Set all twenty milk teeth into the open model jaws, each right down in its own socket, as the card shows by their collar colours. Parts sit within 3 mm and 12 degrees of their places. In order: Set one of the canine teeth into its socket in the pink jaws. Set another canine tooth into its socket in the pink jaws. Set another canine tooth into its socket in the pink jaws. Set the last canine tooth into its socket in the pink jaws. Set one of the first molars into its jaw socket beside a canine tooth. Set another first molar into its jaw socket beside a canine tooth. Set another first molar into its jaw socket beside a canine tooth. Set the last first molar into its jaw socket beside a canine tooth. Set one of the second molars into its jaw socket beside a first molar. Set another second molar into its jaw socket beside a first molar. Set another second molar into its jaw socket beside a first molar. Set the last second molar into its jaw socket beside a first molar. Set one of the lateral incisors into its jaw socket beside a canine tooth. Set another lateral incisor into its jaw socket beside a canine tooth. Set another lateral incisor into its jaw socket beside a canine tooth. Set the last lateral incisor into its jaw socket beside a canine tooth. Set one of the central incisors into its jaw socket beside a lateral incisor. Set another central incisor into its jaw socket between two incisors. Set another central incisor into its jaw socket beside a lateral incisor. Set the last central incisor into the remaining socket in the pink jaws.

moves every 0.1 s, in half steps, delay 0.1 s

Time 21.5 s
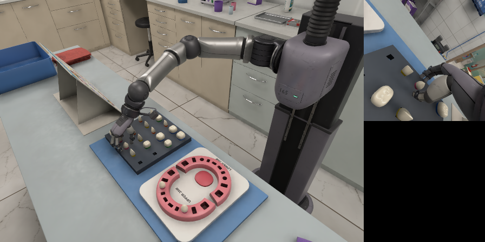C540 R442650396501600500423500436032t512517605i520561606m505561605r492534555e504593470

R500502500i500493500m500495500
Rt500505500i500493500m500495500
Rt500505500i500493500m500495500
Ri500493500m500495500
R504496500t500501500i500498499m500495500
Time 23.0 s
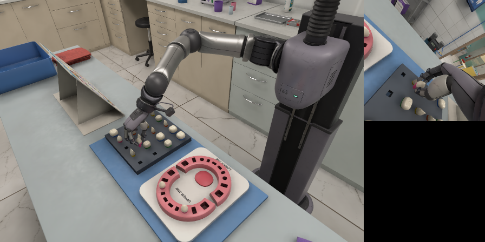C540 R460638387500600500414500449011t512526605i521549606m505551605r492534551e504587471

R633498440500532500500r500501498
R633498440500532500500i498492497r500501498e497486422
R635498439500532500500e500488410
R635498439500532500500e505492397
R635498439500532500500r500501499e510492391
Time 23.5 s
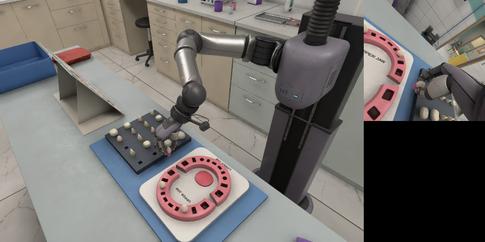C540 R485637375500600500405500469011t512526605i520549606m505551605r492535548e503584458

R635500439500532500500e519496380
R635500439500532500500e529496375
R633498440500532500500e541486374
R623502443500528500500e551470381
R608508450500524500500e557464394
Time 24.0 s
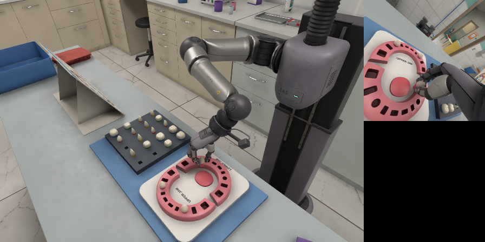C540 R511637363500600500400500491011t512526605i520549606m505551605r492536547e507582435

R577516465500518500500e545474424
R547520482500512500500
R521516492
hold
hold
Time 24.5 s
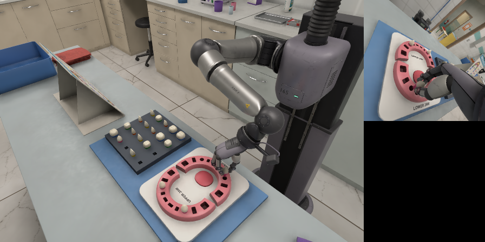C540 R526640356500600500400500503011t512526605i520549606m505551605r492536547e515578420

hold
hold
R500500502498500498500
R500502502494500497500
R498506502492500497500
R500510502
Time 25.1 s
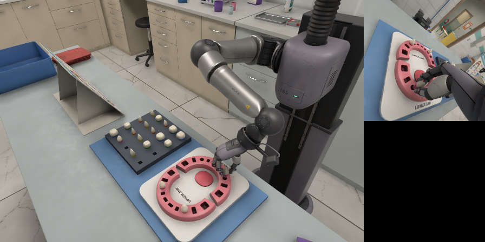C540 R526641356501600499400501503011t512526605i520549606m505551605r492536547e514578420

R500512502
R502514500
R502514500
R502514500
R502514500
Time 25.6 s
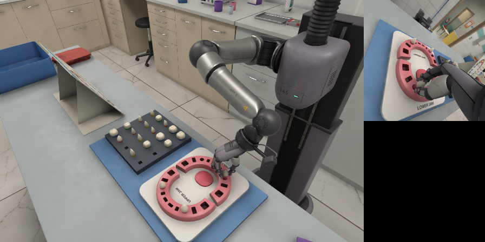C540 R526643356502600496400502503011t512526605i520549606m505551605r492536547e514579421

R502516500
R502516500
R502514500
hold
hold
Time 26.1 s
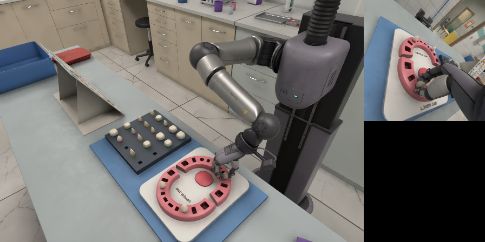C540 R526647356502600496400502503011t512526605i520549606m505551605r492536547e514581421

hold
R500500500t501507498i499496499m500497499
R500498500t500501500i500499500m500499500
R502496500t500499500i500501500m500501500
R502494500t500498500i500503500m500503500
R502480500t500497500i500504500m500504500
R496464504t501494500i500510499m500507500r500499502e495490512
R468458519500492500500t501494500i499510499m500507500r500499504
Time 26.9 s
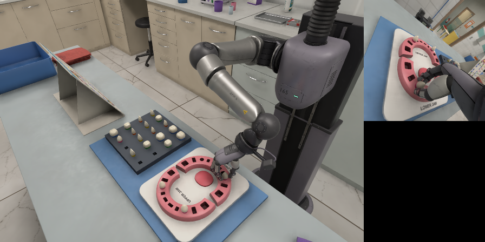C540 R525646356502600496400502503017t512523605i521552606m505554605r492536547e514580421

R431460538500484500500r500498505
R397472556500476502500m500503500r500499505
R375486566500472502500i500501500r500500504e455494627
R368494570500470502500r500500503e460506634
R366498572502470502500e470512631
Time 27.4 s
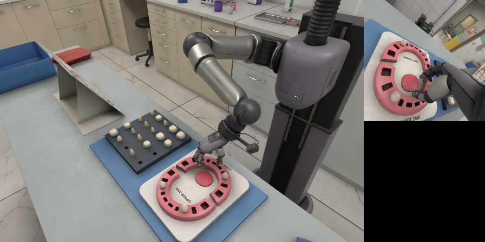C540 R512640363502600496400501493031t513517605i520562605m505561605r492534554e508577435

R366498572502470502500e480514628
R364498573502470502500e489518622
R364498573500470502500
R364498573500468502500
R364498573500468502500
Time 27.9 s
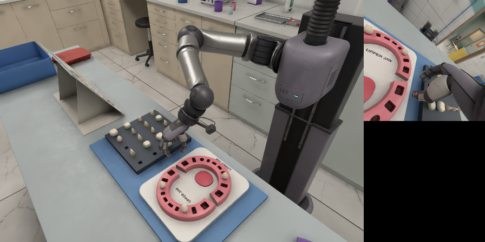C540 R485640377502600498404501472032t513517605i520562605m505561605r492534555e504580460

R366498572502470502500
R364498573502470504500
R364498573502470504500e506522540
R364500573500470504500
R368506570500470502500
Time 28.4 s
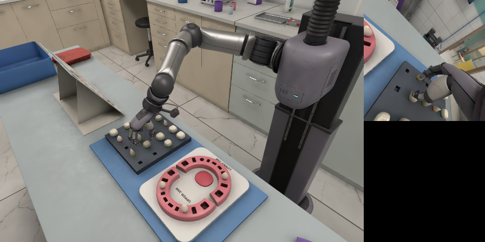C540 R459640392502600499412501453032t513517605i520562605m505561605r492534555e505583473

R381526565500472502500
R402542553500474504500
R437552534500482504500
R467548517
R491534507
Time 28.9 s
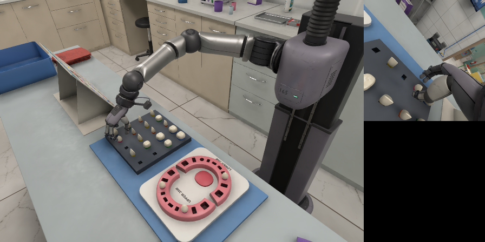C540 R436645404501600499422501438032t513517605i520562605m505561605r492534555e505588472

R500518502
hold
hold
hold
R502500498t500505500i500496500m500496500
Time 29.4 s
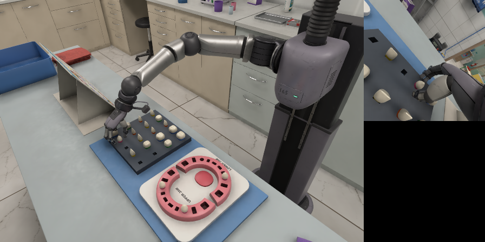C540 R435650405501600499423500437032t513517605i520562605m505561605r492534555e504590471

R502502498t500506500i500495500m500495500
Rt500506500i500495500m500495500
Rt500505500i500495500m500495500
Rt500505500i500495500m500495500
R504496500t500505500i500495500m500495500
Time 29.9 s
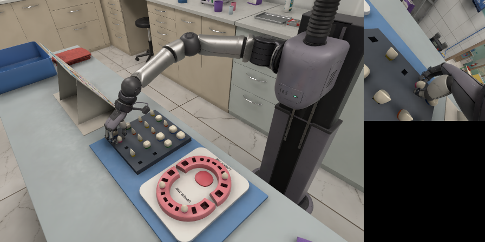C540 R435650404501600499423500436018t513524605i520555605m505554605r492534555e504590471

R502484500t500501500i500495500m500495500
R504470498500498500500i500495500m500499500
R516450495500494500500t500506498i500499499m500499499
R535434487500488500500t501512497i499499499m500497498r500500499
R566434476500478500500t501514496i499497499m500495498r500500497e509484533
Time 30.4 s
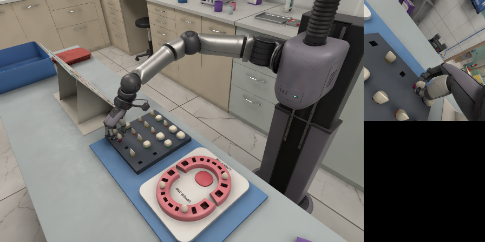C540 R436646404501600499424500435013t512526605i520551605m505552605r492534555e504589472

R597446465502472500500t501510497m500495498
R620466455502466500500t501508498
R632480450500464500500t501509498i499495498r500500498
R636492449500464500500t501511497i499494498m499494498r500500498
R638496449500464500500t501512496m499494497r500500498
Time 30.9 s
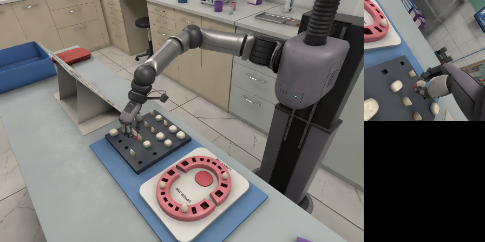C540 R455637396500600500438500421012t513527605i520551605m506552605r492534552e507586478

R638498449500464500500r500500498e503500508
R638498447500464498500r500500498e500502502
R638498447500464498500
R638498447500464498500m500494498r500501498
R638500449500464500500
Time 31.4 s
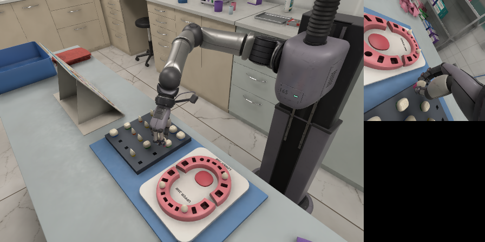C540 R481637386500600500459500409011t513528604i520551605m505552605r492534549e507585480

R636500449500464500500
R626504454500466500500
R611508460500470498500r500501499
R580516471500478498500
R549520482500486498500
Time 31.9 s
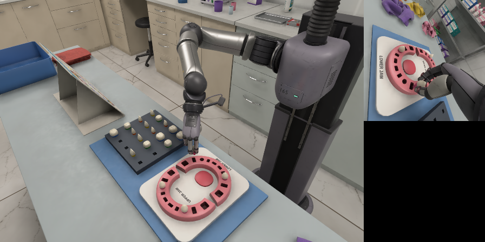C540 R506638377500600500480500402011t513528604i520551605m505552605r492535547e506583474

R523518492
hold
hold
hold
hold
hold
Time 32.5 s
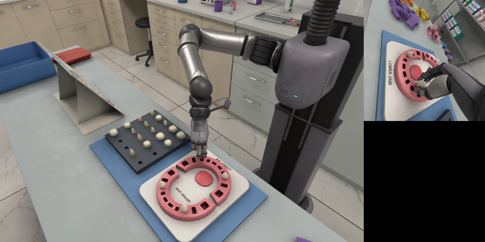C540 R510641375501600500485500401011t513528604i520551605m505552605r492536547e505583472

R500500502494500499500
R498504504490500497500
R499508506e502520524
R498512504
R500512500
R502514498
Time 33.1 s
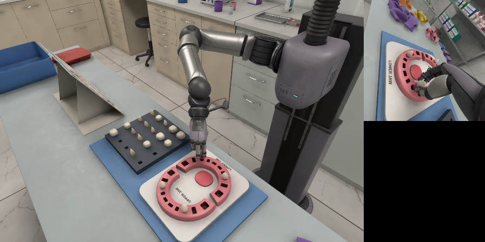C540 R510642376502600496485496401011t513528604i520551605m505552605r492536547e505585474

R502514498
R502516500
R502516500
R502516500
R502514500
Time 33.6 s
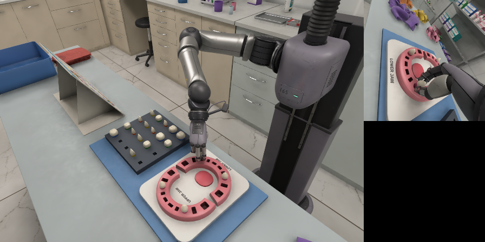C540 R510645376502600495485496401011t513528604i520551605m505552605r492536547e505586474

R502510500t500511497i499494498r500501500
R502506500
hold
hold
R502500498t500510497m500495498
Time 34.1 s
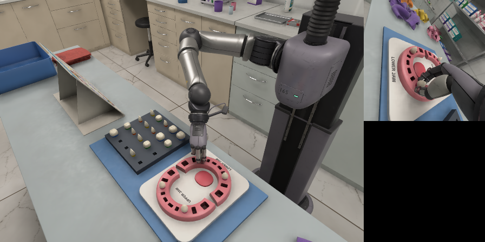C540 R510647376502600495485496401011t513527605i520551605m505552605r492537547e505587474

R502498498t500505499i500498499m500498499
R502496498t500499500i500501500m500501500
R502494500t500498500i500502500m500502500
R502482500t500497500i500503500m500503500
R498470502500502500500t500497500i500504500m500504500
R485460509500512500500t500491500i500509500m500509500r500499503
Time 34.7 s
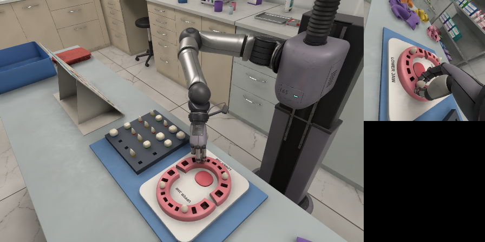C540 R510646376503600496485496401017t512524605i520554605m505555605r492537547e505587474

R470458521500524500500t500490500i500510500m500509500r500499504
R453468534502536500500r500499504
R440480542502544500500r500499504
R434492546504546500500r500499504
R430496549504548502500r500499504
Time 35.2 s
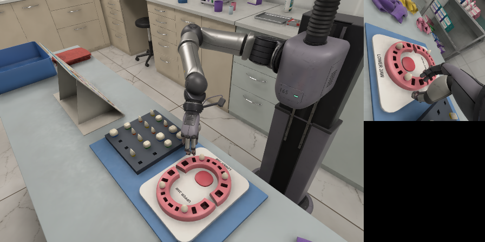C540 R502640381502600496466497406037t512514605i520564605m505564605r492535552e507585479

R430500549504548502500
R430500549504548502500
R432506548504546502500
R434514546504546500500
R443530539504544500500e503514512
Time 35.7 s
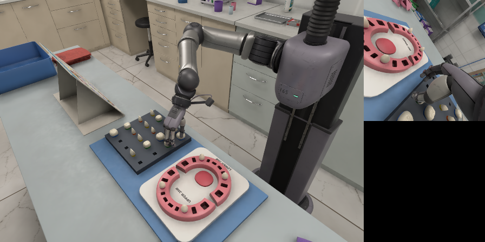C540 R488640391501600498438499421038t512514605i520564605m505564605r492534555e509585485

R455544532504538502500e498522500
R472548521502526502500e498520500
R487542509502514502500
R498530502
hold
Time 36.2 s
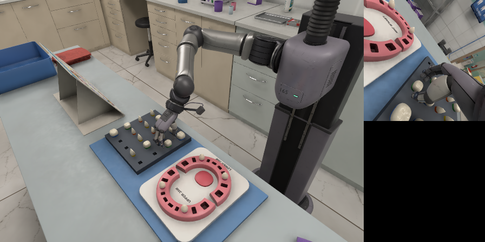C540 R480648397500600500423500436038t512514605i520564605m505564605r492534555e509588486

R502506500
hold
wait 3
Rt500506500i500495500m500495500
R500500500
R500502500t500506500i500495500m500495500
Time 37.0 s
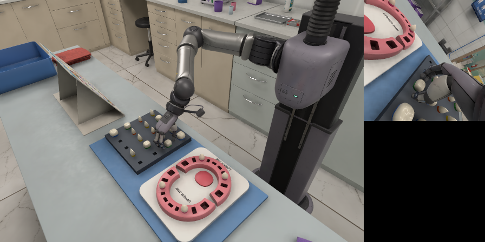C540 R480649397500600500423500436036t512515605i520563605m505563605r492534555e509589485

Rt500505500i500495500m500495500
Rt500505500i500495500m500495500
R502496498t500505500i500495500m500495500
R502486498t500500499i500495500m500499500
R504470496t501504499i499499500m500498499
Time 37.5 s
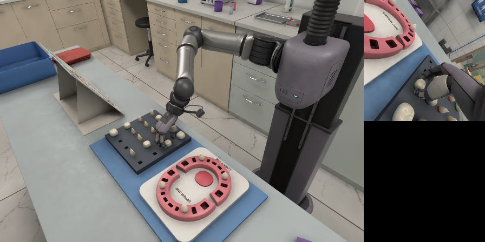C540 R480650397500600500423500436022t512522605i520556606m505556606r492534555e509589485

R507450485500490500500t501510497i499498499m500496498r500500499
R513436469500480500500t501514497i499496499m500495498r500500497
R521436442500466500500i499495498
R528448415500458500500i499494498m500494498
R535468396500452500500r500500498
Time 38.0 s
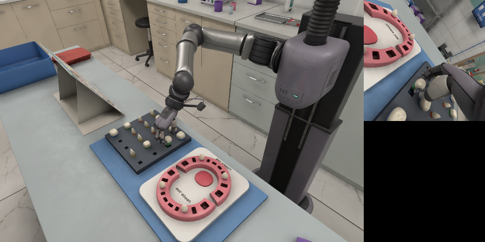C540 R482641393500600500429500430020t513523604i520556606m505556605r492534553e508586484

R538482388500450500500r500500498
R540490386500450500500r500500498e480494407
R540494386498450500500e485496405
R540498384498448500500r500500498e489504401
R540498384498448500500e495504396
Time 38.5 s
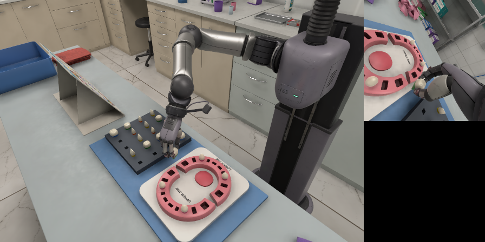C540 R488637372500600501456501410020t512523605i520555605m505556605r492534550e504582467

R540498384500448500500e499514396
R540498384500450500500r500501498
R542500386498450500500
R540500386498450500500
R538502390498452500500
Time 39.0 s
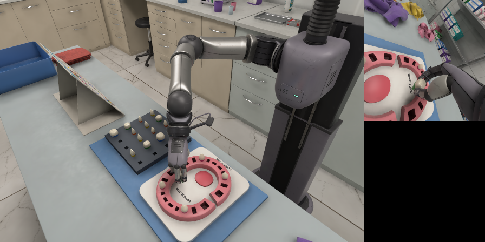C540 R495637349501600501489501401020t512523605i520555605m505556605r492535548e504584446

R535508400498454500500
R529516427498464500500
R520520454498476502500
R510516479
hold
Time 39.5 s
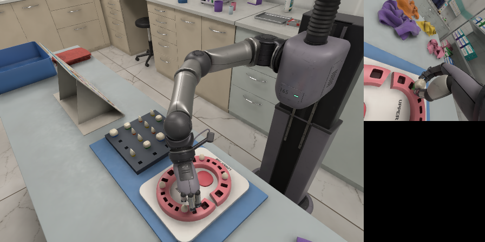C540 R501639331501600500517500402020t512523605i520555605m505556605r492535547e509590426

hold
hold
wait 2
R504500502
R504504502e498512504
R504508502e498514502
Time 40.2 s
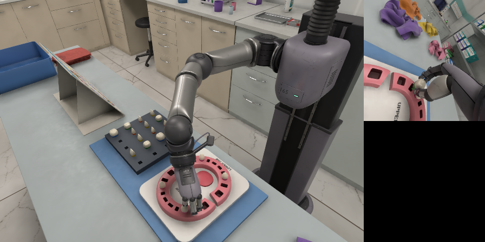C540 R501641330500600500519500402020t512523605i520555605m505556605r492535547e510591425

R504512502e500514498
R504512502
R504514500
R502512500
R502514500
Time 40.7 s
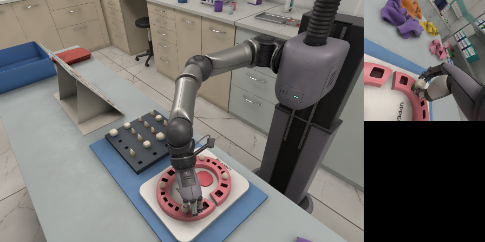C540 R501643331500600500519500402020t512523605i520555605m505556605r492535547e510593425

R502514500
R504514500
R504512502
R504508502
R502504500
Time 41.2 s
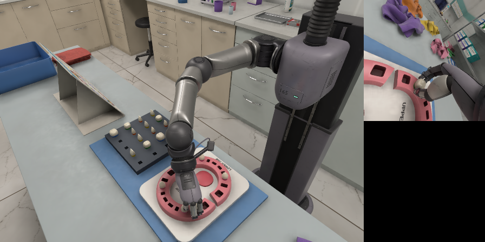C540 R502646331500600500519500402020t512523605i520555605m505556605r492535547e510594425

R502502500
hold
hold
R502498500t500508498i500496499m500496498r500501500
Rt500502500i500499500m500499500r500501500
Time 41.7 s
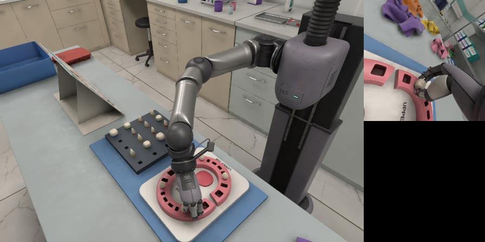C540 R501646331500600500519500402020t512523605i520555605m505556605r492535547e510595425

R502496500t500499500i500501500m500501500r500499500
R502492500t500498500i500502500m500502500r500499500
R502480500t500497500i500504500m500504500
R501466506500502500500t500496500i500505500m500505500
R485460530500514500500t501493500i500507500m500507500r500499504
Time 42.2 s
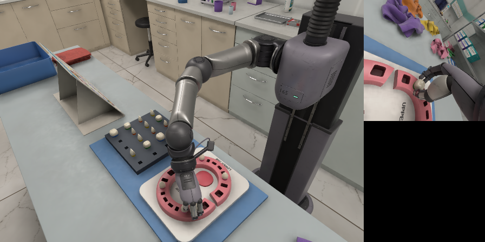C540 R501645331500600500519500402026t512520605i520558605m505559605r492535547e510594425

R467462559500528500500t501495500m500505500
R450474587500542500500r500499505e466464593
R439484602500548500500r500500505e468472607
R436492610500550500500
R434496610500550500500
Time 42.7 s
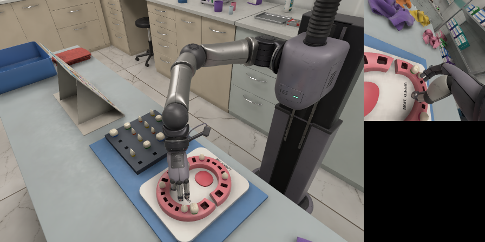C540 R493640344500600500497500400038t513514605i520564605m505565605r492534554e505588438

R434498612500550500500
R434498610500550500500
R436498612500550498500e501490598
R436498610500550498500e504498592
R434498610502550500500e508504588
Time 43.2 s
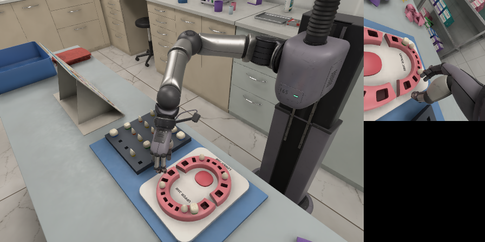C540 R480639366500600499464500407038t513514605i520564605m505565605r492534555e503584458

R434498610502552500500
R434502610502552500500
R436508608500550500500
R442526596500546500500
R455544578500540500500
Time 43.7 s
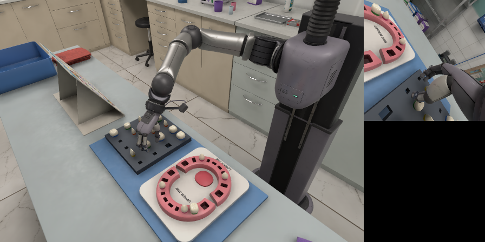C540 R467640388501600499434500425038t513514605i520564605m505565605r492534555e505585475

R470552551502528500500
R486548525
R495532511
R500516502
R502504500500502502500
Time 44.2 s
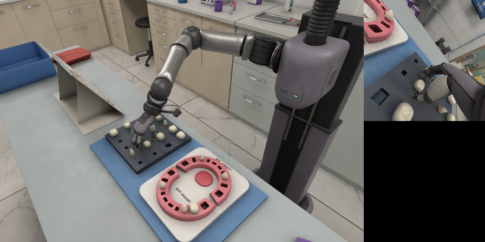C540 R462649396501600500424501436038t513514605i520564605m505565605r492534555e507587479

hold
hold
R502500500500500500500
Rt500505500i500496500m500496500
R500500500t500506500i500495500m500495500
R500502498t500506500i500495500m500495500
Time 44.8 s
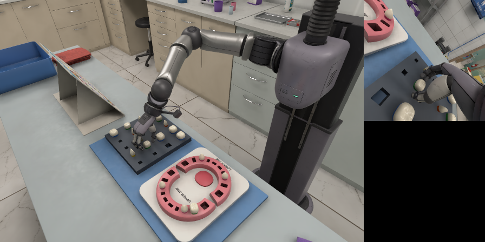C540 R462649396500600500423500436036t513515605i520564605m505564605r492534555e507587479

R500502498t500506500i500495500m500495500
Rt500505500i500495500m500495500
Rt500505500i500495500m500495500
R502496500t500500499i500495500m500499500
R502486500t500504499i499499500m500498499
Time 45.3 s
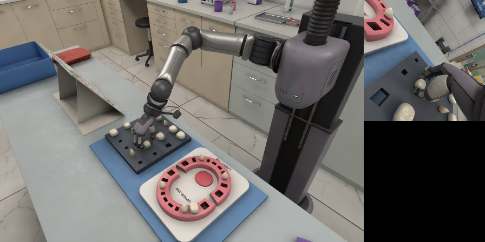C540 R461650396501600500423500436022t513522605i520556605m505557606r492534555e507587479

R502472498500502500500t500509498i499498499m500496498r500500499
R505454493500510500500t501512498i499498499r500500497e500494498
R509442485500520500500t501510498i500497499
R517444468500532500500i500496499m500495499
R524454454500540500500t500508498r500500498
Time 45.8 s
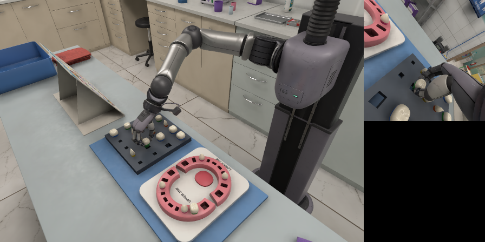C540 R462644395501600500421500439020t513524605i520556605m505557605r492534553e507586479

R531466441500546500500r500500498
R532474435500548502500
R534482433500550502500t500509498m500495498r500500498
R534488431500550502500i499495499m500494498r500500498
R536494430500550502500t501511497
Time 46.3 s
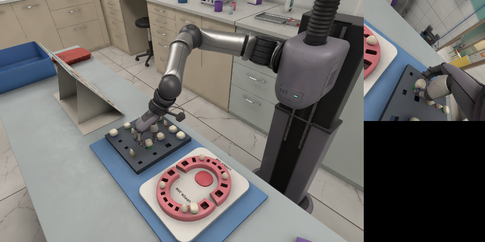C540 R467638385501600500406501465020t513523605i520556605m505557606r492534550e504581467

R534496431500550500500t501512496m500493497r500501498e501498400
R536498430500550500500i499495498e506502395
R534498431500550500500t501512497
R536500432500550500500m500494498r500501499
R536498430500550502500
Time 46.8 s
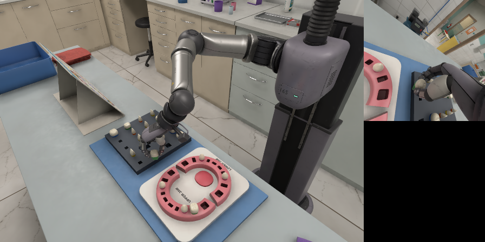C540 R473637371501600500400501499020t513523604i520555605m505556605r492535547e504580447

R536502432500550502500
R534508435500546502500
R530516451500538500500
R521520468500526500500
R511516485
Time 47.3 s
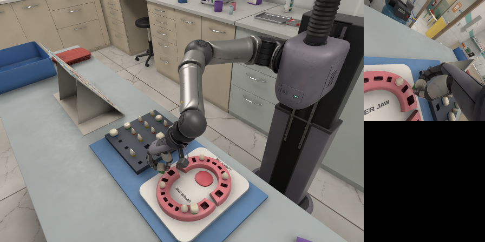C540 R479638358500600500405500531020t513523605i520555605m505556605r492536547e511581426

Rt501510497i499496499m500495498
Rt501509498i500497500
hold
hold
R504500500t500509498i499496499
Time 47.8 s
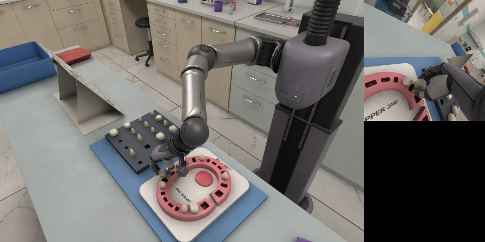C540 R480641357500600500407500537020t513523605i520556605m505557605r492536547e512583422

R504502498500502500500
R504506496
R504508496
R504512498
R502512500
